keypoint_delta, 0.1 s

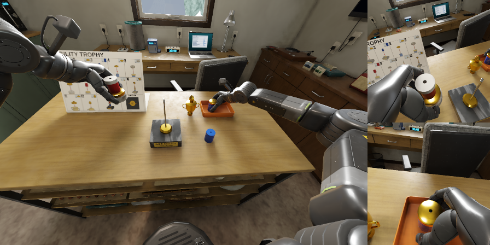R 187 433 571, -47 88 8, 20 2 98, 66, tips 15 6 124, 21 87 125, 4 87 125, -12 85 122, -29 89 109. L -208 234 347, 45 89 7, 14 0 -99, 50, tips 16 -15 124, 21 -80 125, 4 -81 125, -12 -75 122, -27 -77 110. Base. Camera 470, 4 71 70, 100 -5 0

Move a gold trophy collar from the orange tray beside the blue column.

R486484502528515489531514501t500497500i499503500m500503500r500505500l501502500 L500500500497499515501499486t501479496i499513498m500507499r500500500l500500500 B500500500
